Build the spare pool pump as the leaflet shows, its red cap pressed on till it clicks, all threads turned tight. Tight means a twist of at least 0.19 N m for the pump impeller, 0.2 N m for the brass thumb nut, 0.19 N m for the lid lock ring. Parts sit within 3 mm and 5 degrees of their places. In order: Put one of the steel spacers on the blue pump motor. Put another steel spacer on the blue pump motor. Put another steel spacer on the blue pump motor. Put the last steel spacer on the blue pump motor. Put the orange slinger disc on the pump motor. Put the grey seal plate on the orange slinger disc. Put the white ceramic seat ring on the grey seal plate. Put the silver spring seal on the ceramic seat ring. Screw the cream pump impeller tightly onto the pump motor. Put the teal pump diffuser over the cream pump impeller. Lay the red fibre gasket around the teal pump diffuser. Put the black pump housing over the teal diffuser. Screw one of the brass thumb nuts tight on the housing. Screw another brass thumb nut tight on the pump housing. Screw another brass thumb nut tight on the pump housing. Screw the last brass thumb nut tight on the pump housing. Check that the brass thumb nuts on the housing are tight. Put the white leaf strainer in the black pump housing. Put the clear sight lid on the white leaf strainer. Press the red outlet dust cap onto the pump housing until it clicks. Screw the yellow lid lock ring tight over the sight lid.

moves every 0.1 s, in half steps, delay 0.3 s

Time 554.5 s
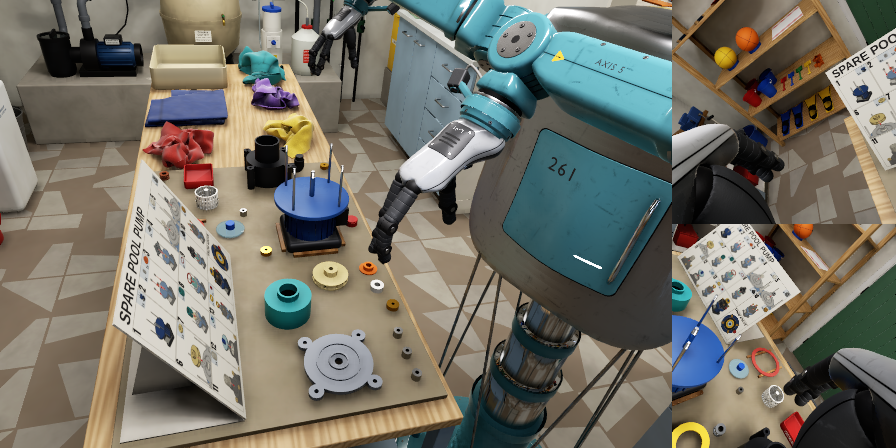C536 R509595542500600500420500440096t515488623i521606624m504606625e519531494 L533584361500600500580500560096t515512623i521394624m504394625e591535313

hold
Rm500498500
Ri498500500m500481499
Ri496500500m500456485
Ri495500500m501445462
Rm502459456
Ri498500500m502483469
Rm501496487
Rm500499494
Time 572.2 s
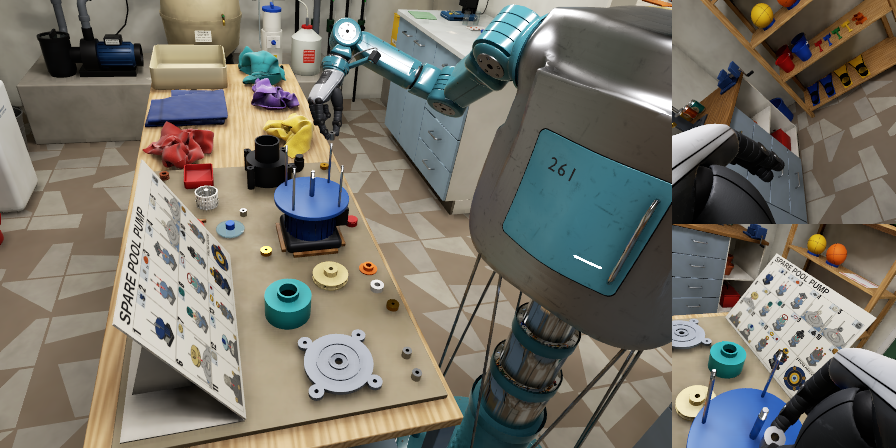C536 R508619499524594475428500430004t515534624i516560625m507545563e577596514 L594592268500600500580500560096t515512623i521394624m504394625e687551289

R503518503
R501508499
hold
R498502496
R496504499
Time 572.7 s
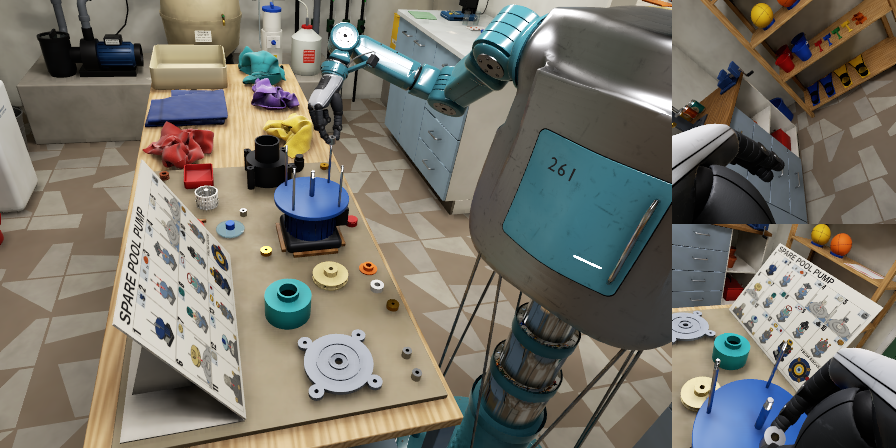C536 R509622499527594477428504431004t515534624i516560625m507545563e577596514 L594592268500600500580500560096t515512623i521394624m504394625e687551289

hold
R500502503
hold
R501502501
R500504500t502511497i501491497
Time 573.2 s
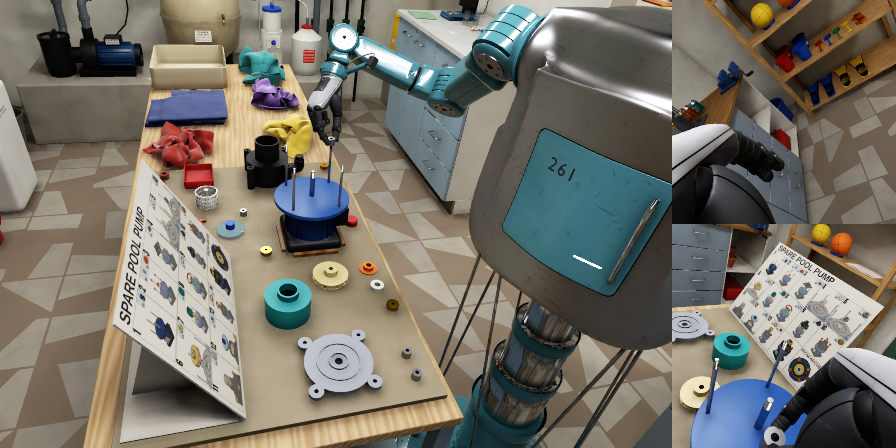C536 R508623499527594477428504431004t515534624i516560625m507545563e577596514 L594593268500600500580500560096t515512623i521394624m504394625e687551289

R500504500
R500504500
hold
hold
hold
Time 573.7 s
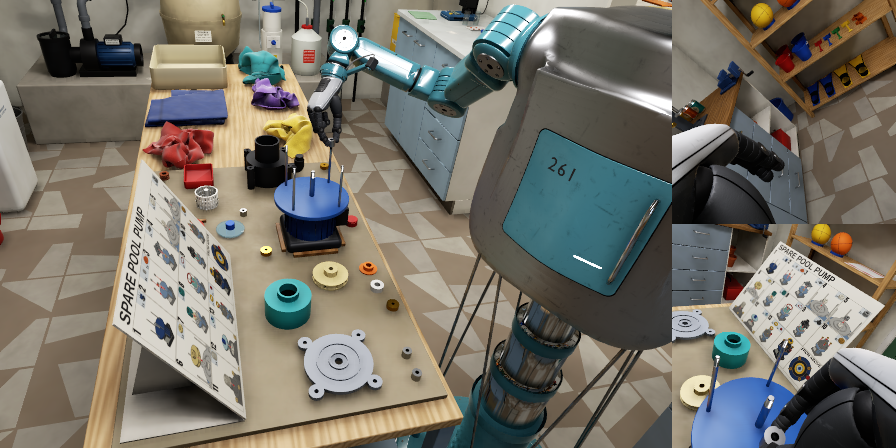C536 R509624499527594477428504431004t516534624i516561625m507545563e577597514 L594592268500600500580500560096t515512623i521394624m504394625e687551289

R500524500
R500550500
R500564500
R500566500
R501566501
R501564501
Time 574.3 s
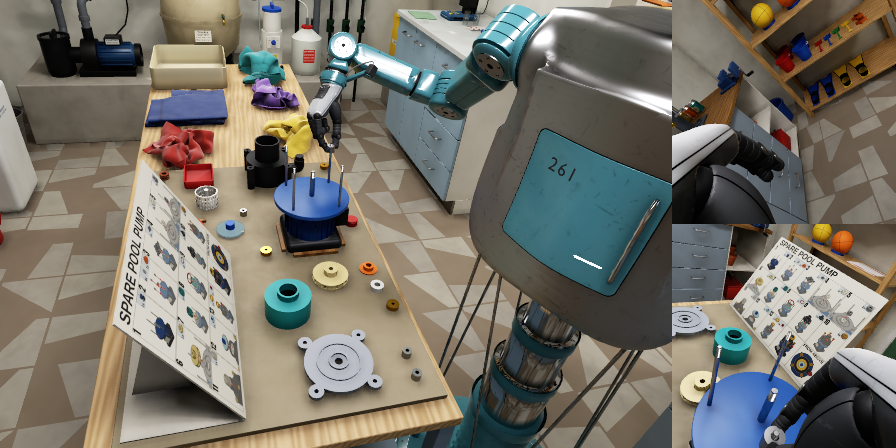C536 R509631499527594477428504431004t516534624i515561625m507545563e578599512 L594593268500600500580500560096t515512623i521394624m504394625e687551289

R500554500
R500540500
R500522500
hold
hold
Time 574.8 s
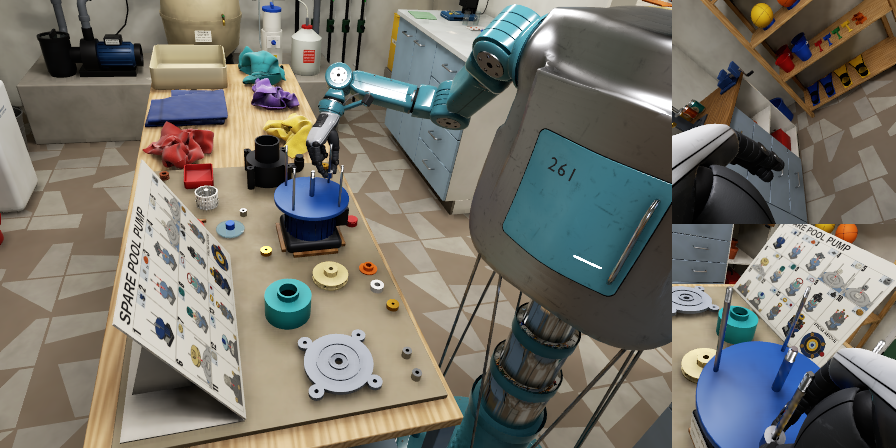C536 R509647499527594477428504430004t516534624i515561625m507545563e578603508 L594593268500600500580500560096t515512623i521394624m504394625e687551289

hold
Rt500508498i501492498
Rt500503499i500497499
Rt500499500i500501500
Rt500499500i500501500
Rt500498500i500502500
Rt500498500i500502500
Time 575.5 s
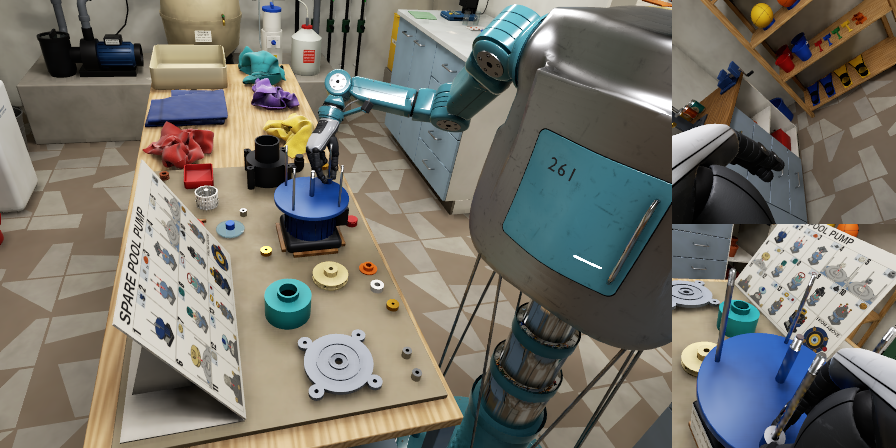C536 R509649499526594477428504431004t516534624i515561625m507545563e578603508 L594593268500600500580500560096t515512623i521394624m504394625e687551289

hold
Rt500497500m500500502
Rt500498500m500497504
Rm500500505
Rm500498505
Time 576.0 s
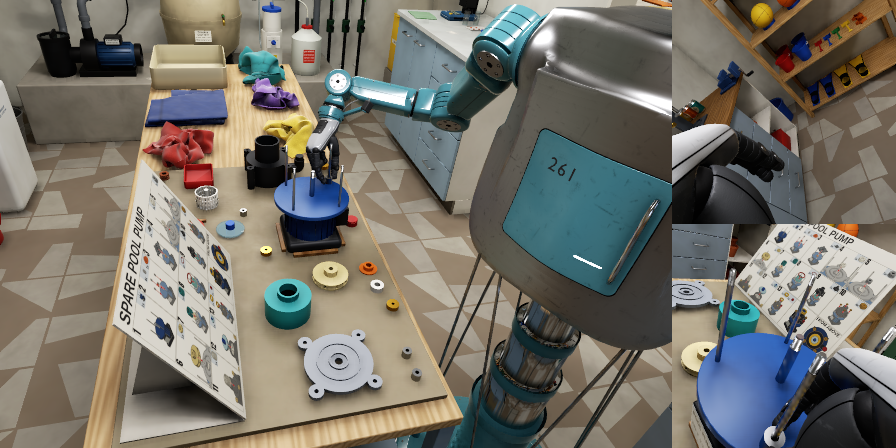C536 R509649499527594477428504431009t515530624i515565625m507545563e578603508 L594593268500600500580500560096t515512623i521394624m504394625e687551289

Rm500500507
hold
R499496501m500501504
R489478512
R478454521t500497500i500502500
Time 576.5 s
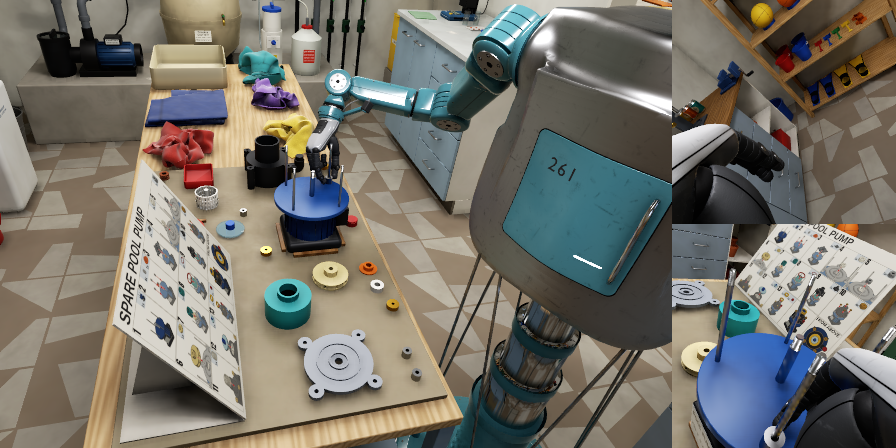C536 R509649499527594477428504431009t515529624i515565625m507543571e578603508 L594592268500600500580500560096t515512623i521394624m504394625e687551289

R480422519500504500500
R486394512500510500500
R491380498500512500500
R491380478500512500500
R482406443500514500500
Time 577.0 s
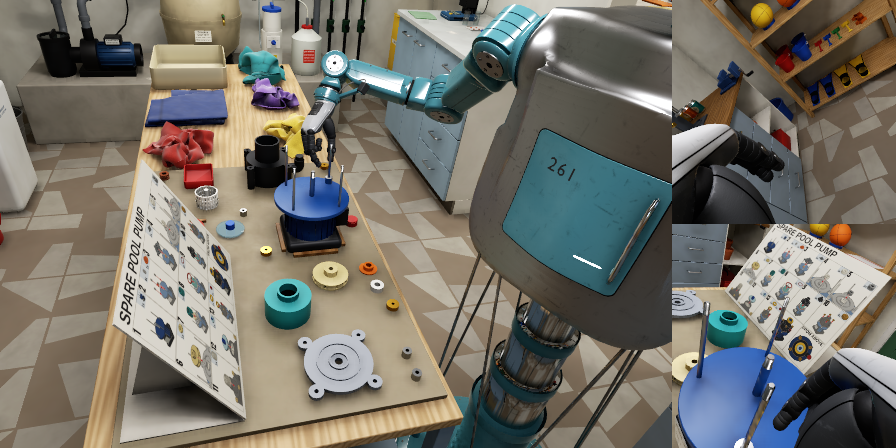C536 R505636502526594477427503432013t515527624i515566625m507544574e575600511 L594592268500600500580500560096t515512623i521394624m504394625e687551289

R469436409499516501500
R462468388497514500500
R460488381497512500500
R460500378499512501500
R460502378499512501500
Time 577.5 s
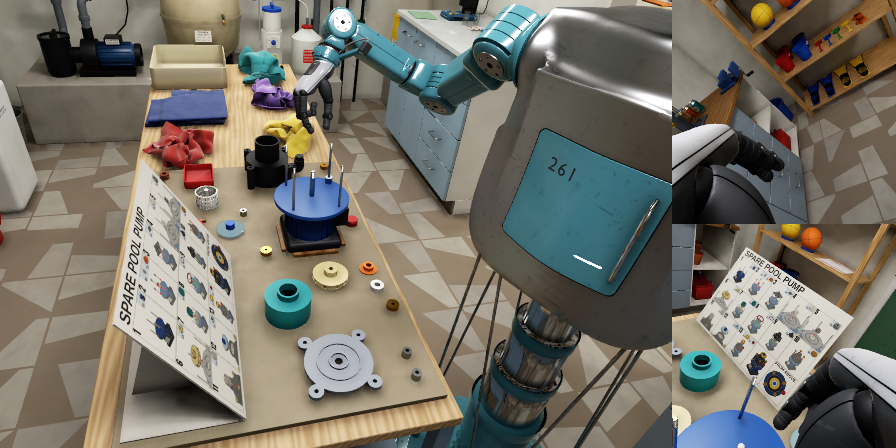C536 R498611485522594474418503443014t515526624i515567625m507544574e570596514 L594593268500600500580500560096t515512623i521394624m504394625e687551289

R458500377497512503500
R458500377497512503500
R458502377499512501500
R458502377499512501500
R460506378497514503500
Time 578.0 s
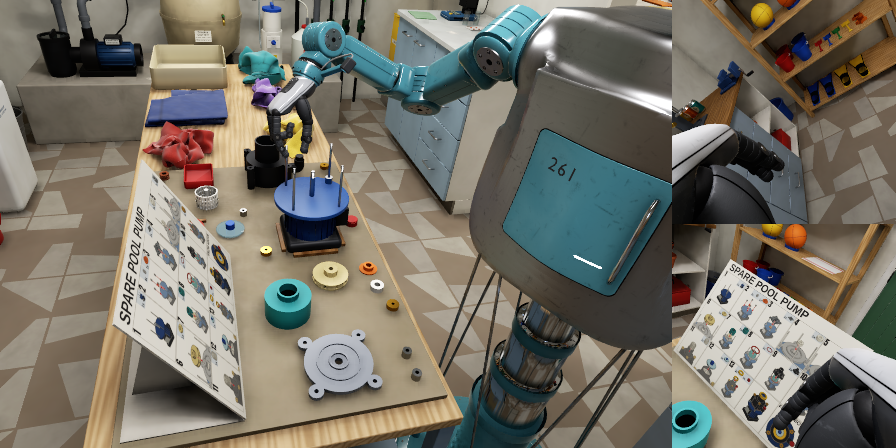C536 R487611452518594471412503452014t515526624i515567625m507544574e556595510 L594592268500600500580500560096t515512623i521394624m504394625e687551289

R458510380497514503500
R458514380499512501500e420498434
R457518381500512503500e430526408
R457520381499512504500e445542392
R463520387497512503500
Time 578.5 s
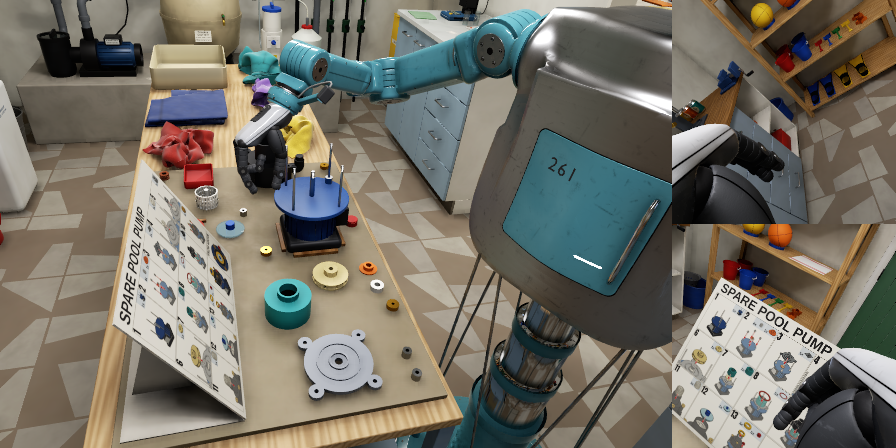C536 R476613420515594469407502463014t515526624i515567625m507544574e534590500 L594592268500600500580500560096t515512623i521394624m504394625e687551289

R472516409499510501500
R479514437500506503500
R487508467
hold
hold
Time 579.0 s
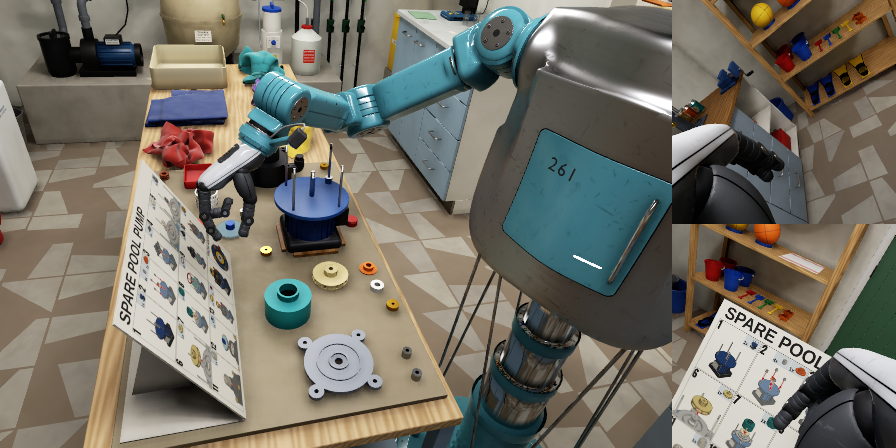C536 R468617394511594468404501471014t515526624i515567625m507544574e523598475 L594593268500600500580500560096t515512623i521394624m504394625e687551289

hold
B499498500
B496493499
B491485499
B487476498
B483468498
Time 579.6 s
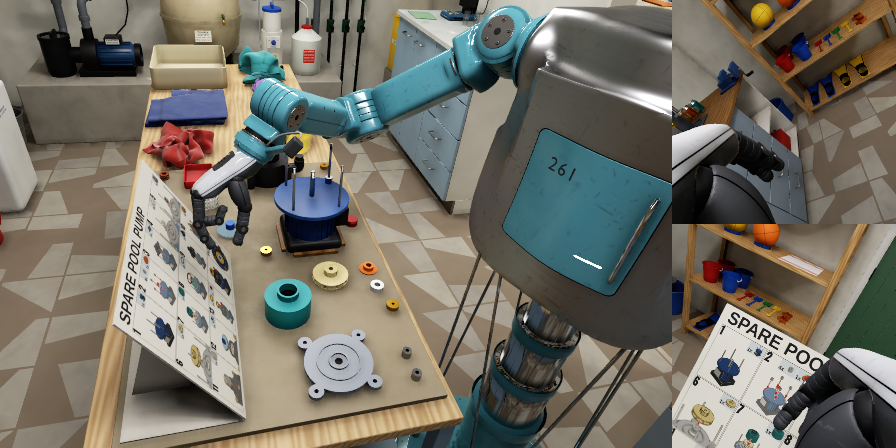C536 R467617393510594468404500471014t515526624i515567625m507544574e523598475 L594593268500600500580500560096t515512623i521394624m504394625e686551290

B479462497
B475457496
B473452496
B471448496
B469444496
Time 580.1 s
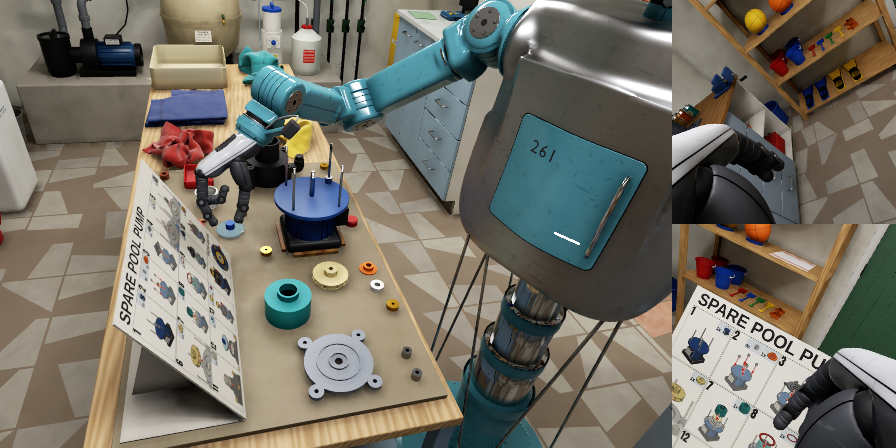C536 R464618410510594468404500472014t515526624i515567625m507544574e521598491 L591593284500600500581500559096t515512623i521394624m504394625e683551305

B467442495
B467442495
B468443496
B469444496
B470446496
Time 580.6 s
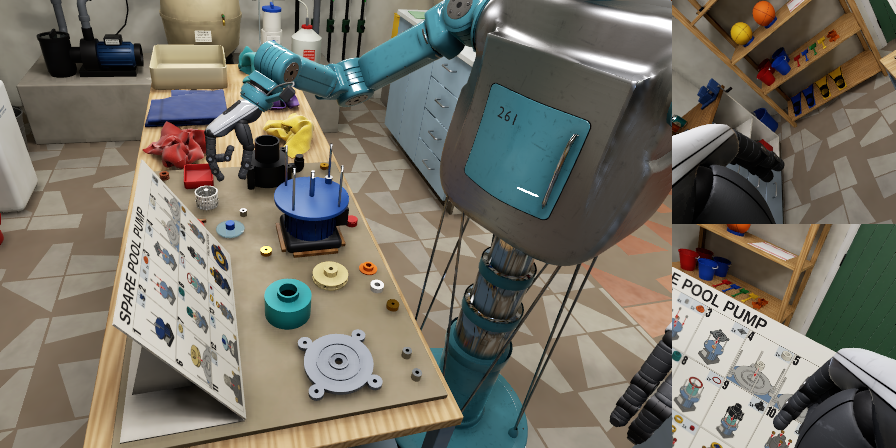C536 R460618451509594467403500474014t515526624i515567625m507544574e518598534 L584593323500600500582500558096t515512623i521394624m504394625e676551345

B471449496
B474454496
B477460496
B481466497
B485473498
